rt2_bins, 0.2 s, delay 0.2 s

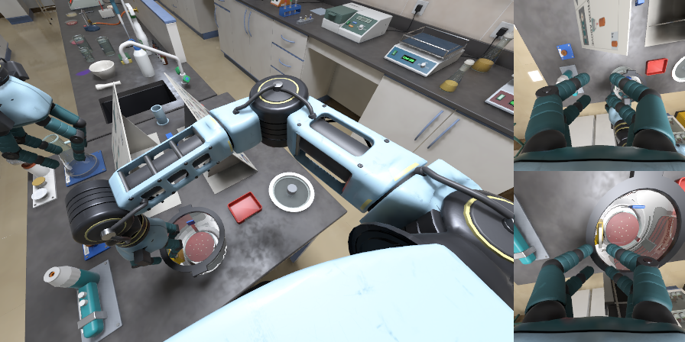R 317 113 1069, 1 -1 -100, -6 -100 1, 17, tips 19 -16 131, 19 17 131, -19 17 131, -19 -16 131. L 490 179 1271, 0 0 -100, -6 -100 0, 26, tips 19 21 131, 19 -21 131, -19 -21 131, -19 21 131. Base. Camera 119 -31 1542, 52 -26 -82, -45 -89 0

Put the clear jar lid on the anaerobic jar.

0 133 95 131 128 128 114 164 128 128 128 128 128 128 128 128 128 128 128 128 128 128 128 128 128 128 197 128 128 128 128 128 128 128 128 128 128 128 128 128 128 128
